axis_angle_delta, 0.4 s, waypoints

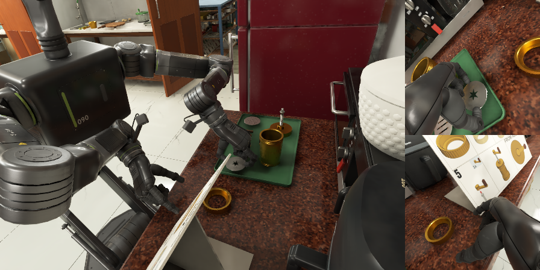R 411 -50 40, 66 36 -65, 48 -88 0, 59, tips 15 -4 125, 15 97 126, 6 44 74, -10 40 66, -21 39 60. L 486 137 18, 0 1 -100, -100 -7 0, 34, tips 15 -14 109, 16 -80 109, 6 -44 64, -10 -41 58, -22 -41 52. Base. Camera 736 -359 513, -48 67 -57, 85 52 -10

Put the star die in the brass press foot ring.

right position: 0.0 0.0 0.0; rotation: -0.01 0.98 0.20 0.2; gripper: 6.0; thumb: 0.0 0.0 0.0; index: 0.0 0.0 0.0; middle: 0.0 0.0 0.0; ring: 0.0 0.0 0.0; little: 0.1 0.0 0.0
left position: 0.5 -5.2 2.8; rotation: -0.01 0.01 -1.00 10.3; gripper: 1.8; thumb: 0.1 -0.5 -0.1; index: 0.1 0.6 -0.1; middle: 0.0 0.0 0.0; ring: 0.1 0.0 0.0; little: 0.1 0.1 0.0
base: -0.1 0.0 0.0
